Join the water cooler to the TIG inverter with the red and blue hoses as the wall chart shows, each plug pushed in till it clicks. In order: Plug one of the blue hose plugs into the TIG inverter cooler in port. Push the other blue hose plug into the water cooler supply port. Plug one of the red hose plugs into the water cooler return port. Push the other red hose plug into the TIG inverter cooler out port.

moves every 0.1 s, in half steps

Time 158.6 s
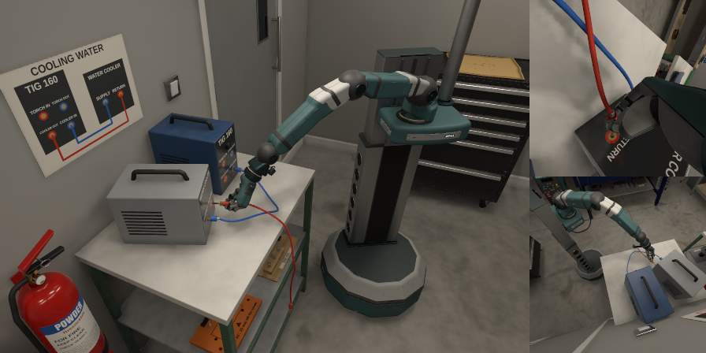C537 R462700482427560532496543410004t516534624i515560625m507545563e568610524

hold
hold
hold
hold
hold
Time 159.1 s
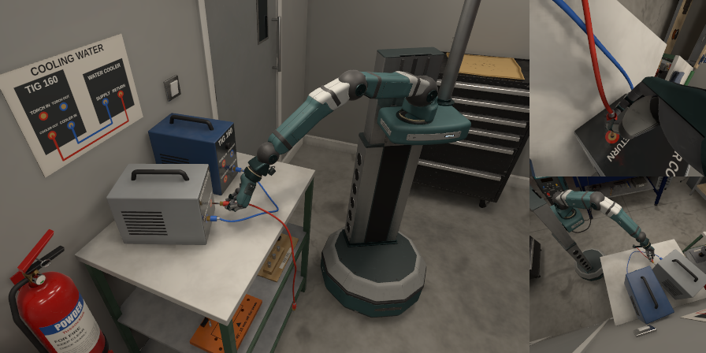C537 R462700482427560532496543410004t516534624i515560625m507545563e568610524

hold
hold
hold
hold
hold
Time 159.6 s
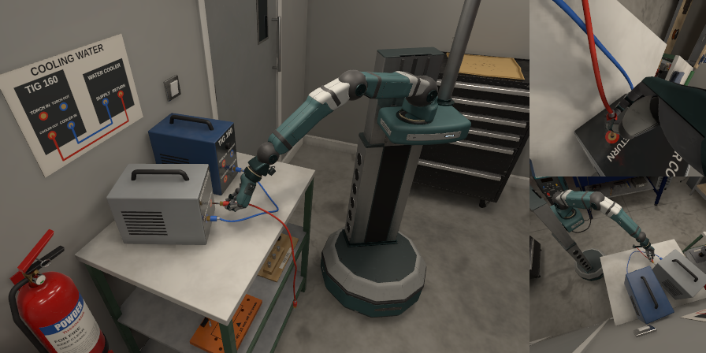C537 R462700482427560532496543410004t516534624i515560625m507545563e568610524

hold
hold
hold
hold
hold
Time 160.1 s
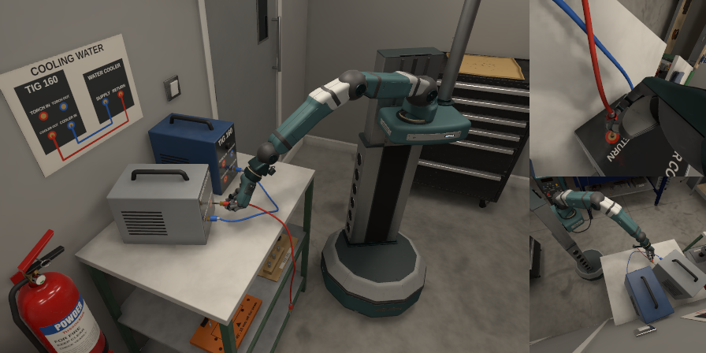C537 R462700482427560532496543410004t516534624i515560625m507545563e568610524

hold
hold
hold
hold
hold
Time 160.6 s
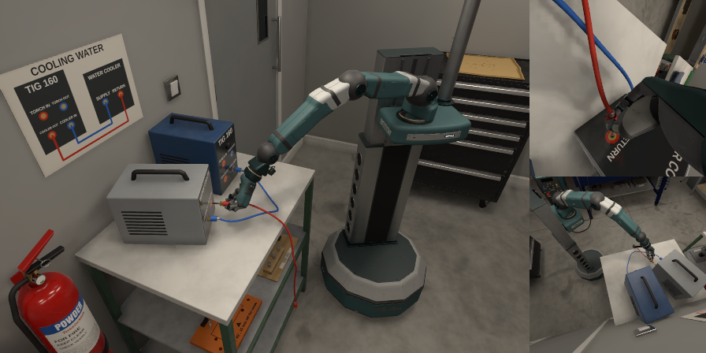C537 R462700482427560532496543410004t516534624i515560625m507545563e568610524

hold
hold
Rt502535482i508464479
hold
hold
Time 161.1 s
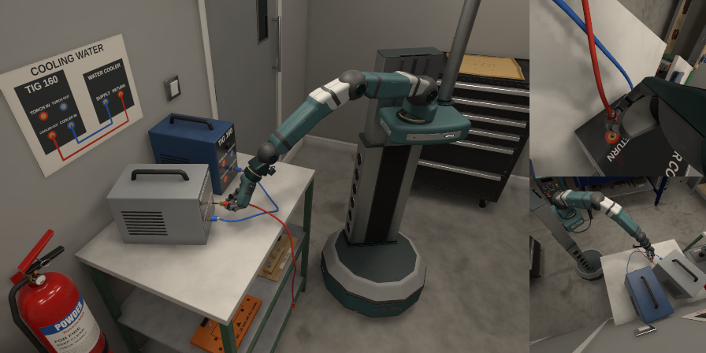C537 R462700482427560532496543410004t515534624i516560625m507545563e568610524

hold
hold
hold
hold
hold
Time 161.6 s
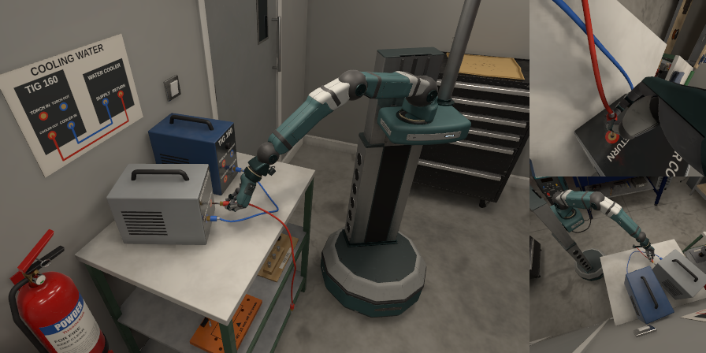C537 R462700482427560532496543410004t515534624i516560625m507545563e568610524

hold
hold
hold
hold
hold
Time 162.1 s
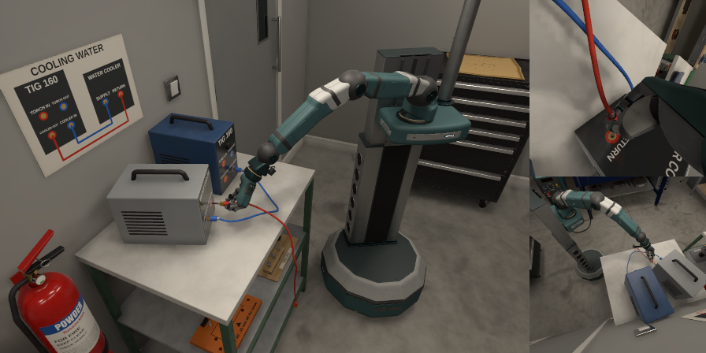C537 R462700482427560532496543410004t515534624i516560625m507545563e568610524

hold
hold
hold
hold
hold
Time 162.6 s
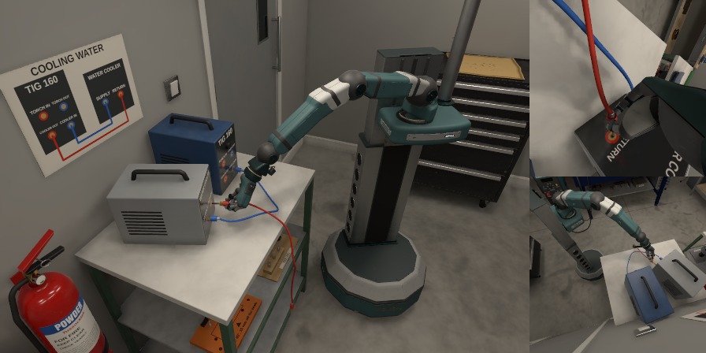C537 R462700482427560532496543410004t515534624i516560625m507545563e568610524

hold
hold
hold
hold
hold
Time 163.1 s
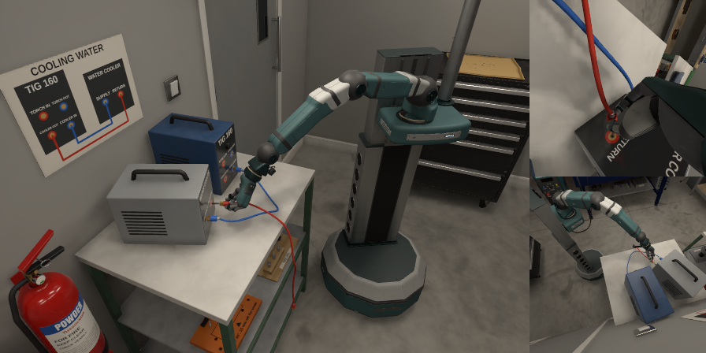C537 R462700482427560532496543410004t514534624i516560625m507545563e568610524

hold
hold
hold
hold
hold
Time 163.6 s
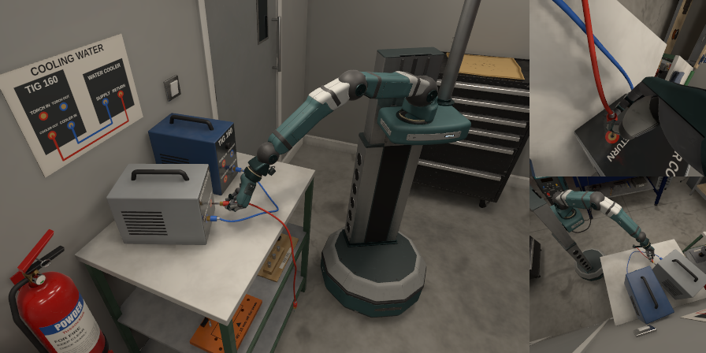C537 R462700482427560532496543410004t514534624i516560625m507545563e568610524

Rt504536482i507464480
hold
hold
hold
hold
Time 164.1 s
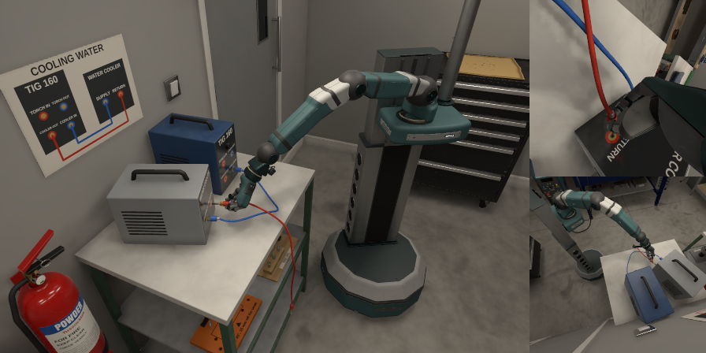C537 R462700482427560532496543410004t514534624i516560625m507545563e568610524

hold
hold
hold
Rt506536482i507464480
hold
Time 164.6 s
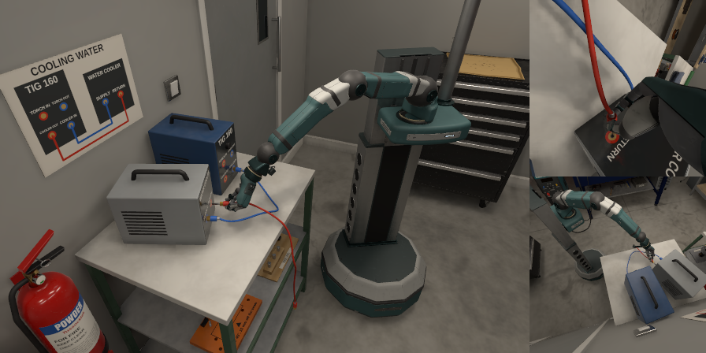C537 R462700482427560532496543410004t515534624i516560625m507545563e568610524

hold
hold
hold
hold
hold
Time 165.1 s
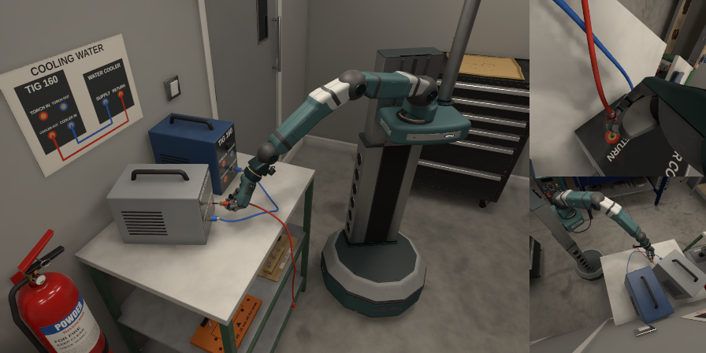C537 R462700482427560532496543410004t516534624i516560625m507545563e568610524

hold
hold
hold
hold
hold
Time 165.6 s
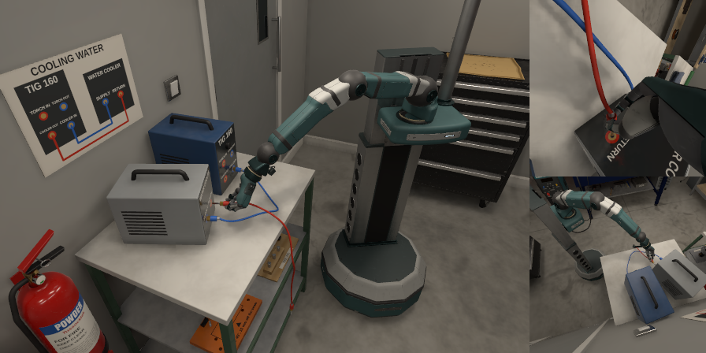C537 R462700482427560532496543410004t516534624i516560625m507545563e568610524

hold
hold
hold
hold
hold
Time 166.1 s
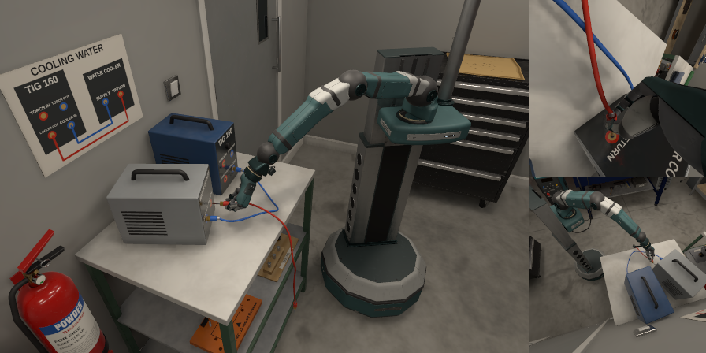C537 R462700482427560532496543410004t516534624i516560625m507545563e568610524

hold
hold
hold
hold
hold
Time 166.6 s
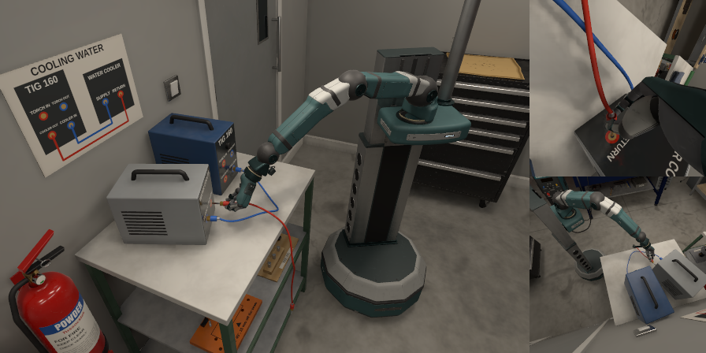C537 R462700482427560532496543410004t516534624i516560625m507545563e568610524

hold
Rt502536482
hold
hold
hold
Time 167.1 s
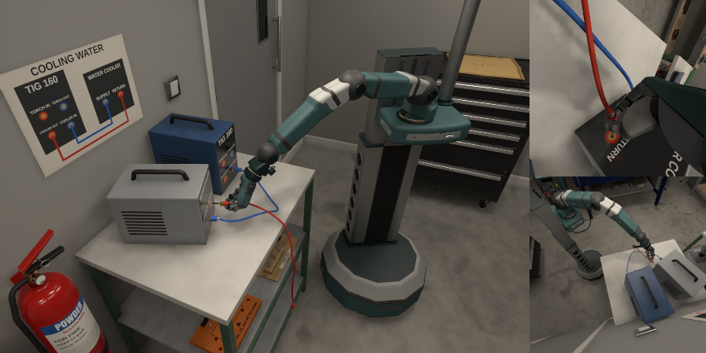C537 R462700482427560532496543410004t516534624i516560625m507545563e568610524

hold
hold
hold
hold
hold
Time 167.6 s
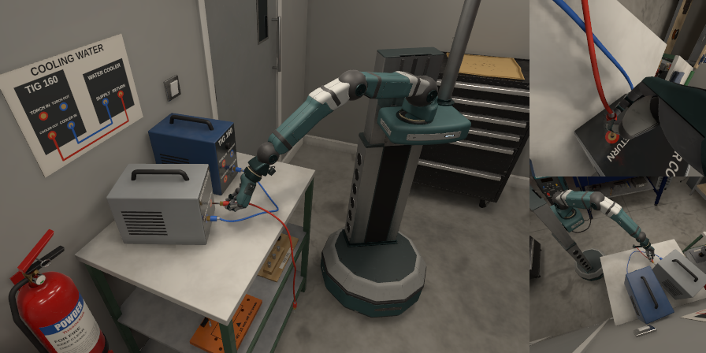C537 R462700482427560532496543410004t516534624i516560625m507545563e568610524

hold
hold
hold
hold
hold
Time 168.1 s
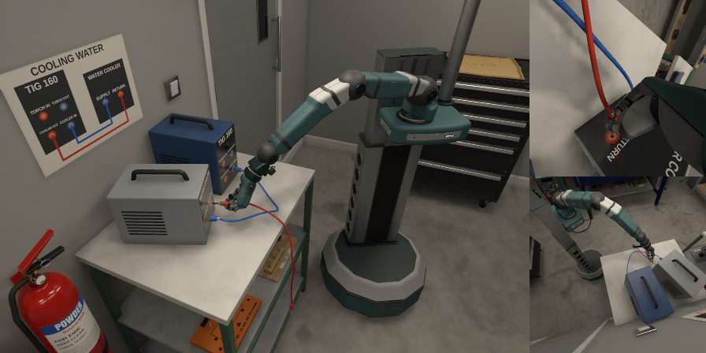C537 R462700482427560532496543410004t516534624i516560625m507545563e568610524

hold
hold
hold
hold
hold
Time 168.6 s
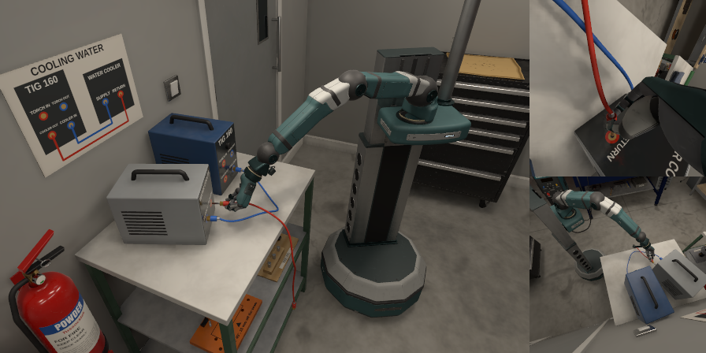C537 R462700482427560532496543410004t516534624i516560625m507545563e568610524

hold
hold
hold
hold
hold
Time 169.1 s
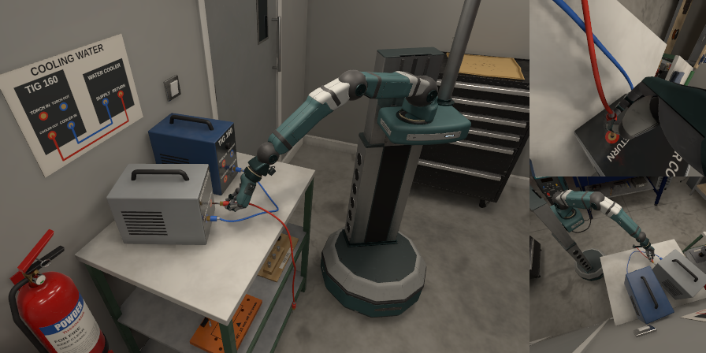C537 R462700482427560532496543410004t516534624i516560625m507545563e568610524

hold
hold
hold
hold
hold
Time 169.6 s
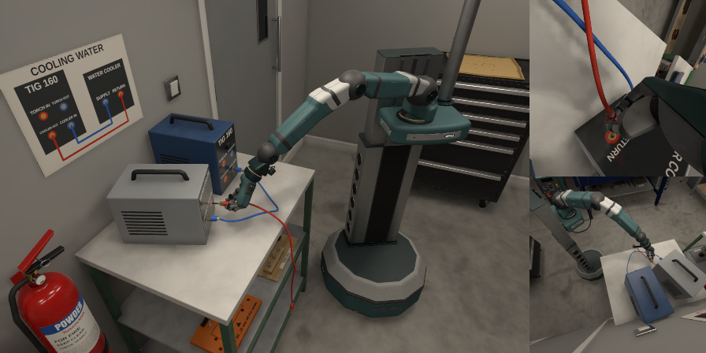C537 R462700482427560532496543410004t515534624i516560625m507545563e568610524

hold
hold
hold
hold
hold
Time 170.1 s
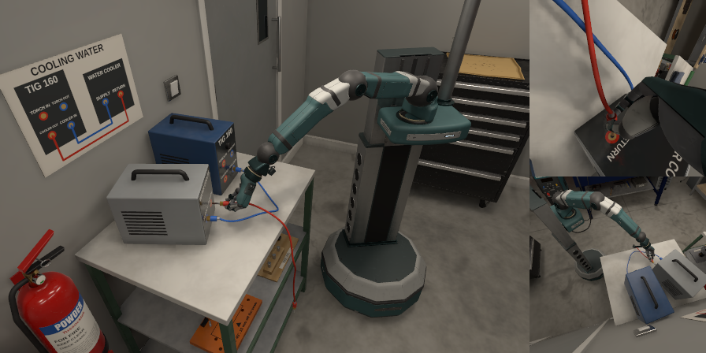C537 R462700482427560532496543410004t515534624i516560625m507545563e568610524

hold
hold
hold
hold
hold
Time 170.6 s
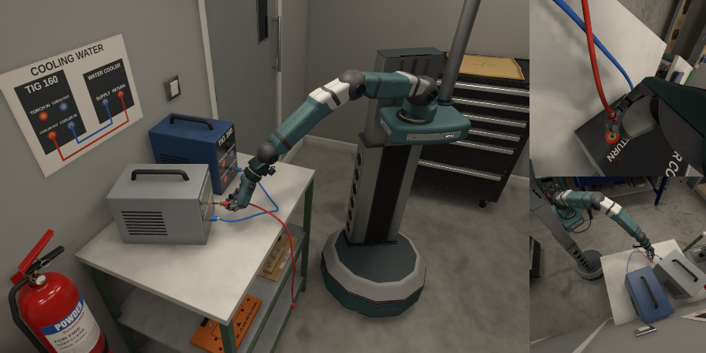C537 R462700482427560532496543410004t515534624i516560625m507545563e568610524

hold
hold
hold
hold
hold
